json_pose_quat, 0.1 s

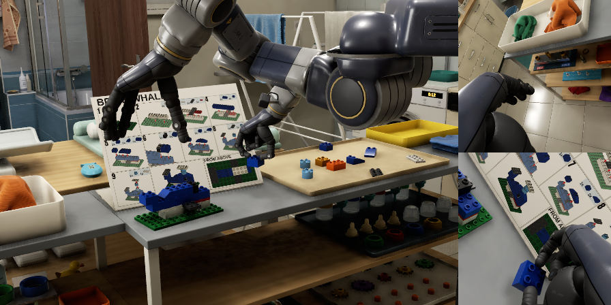R 429 -206 103, -3 0 -100, 98 -21 -3, 16, tips 17 25 107, 17 67 108, 7 45 63, -10 42 56, -22 42 51. L 401 332 291, 0 0 -100, -100 0 0, 96, tips 15 12 123, 21 -106 124, 4 -106 125, -13 -107 122, -28 -104 102. Base. Camera -71 1100 487, 39 -89 -25, -92 -39 -3
{"right": {"position": [0.429, -0.206, 0.103], "rotation": [0.010, -0.777, -0.629, 0.010], "gripper": 0.016, "thumb": [0.017, 0.025, 0.107], "index": [0.017, 0.067, 0.108], "middle": [0.007, 0.045, 0.063], "ring": [-0.010, 0.042, 0.056], "little": [-0.022, 0.042, 0.051]}, "left": {"position": [0.401, 0.332, 0.291], "rotation": [0.000, -0.707, 0.707, 0.002], "gripper": 0.096, "thumb": [0.015, 0.012, 0.123], "index": [0.021, -0.106, 0.124], "middle": [0.004, -0.106, 0.125], "ring": [-0.013, -0.107, 0.122], "little": [-0.028, -0.104, 0.102]}, "base": [0.000, 0.000, 0.000]}

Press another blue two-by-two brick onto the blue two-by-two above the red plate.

{"right": {"position": [0.459, -0.163, 0.109], "rotation": [0.011, -0.806, -0.591, 0.010], "gripper": 0.000, "thumb": [0.018, 0.038, 0.102], "index": [0.020, 0.054, 0.102], "middle": [0.007, 0.044, 0.063], "ring": [-0.011, 0.043, 0.056], "little": [-0.021, 0.041, 0.052]}, "left": {"position": [0.401, 0.333, 0.292], "rotation": [0.000, -0.707, 0.707, 0.001]}}
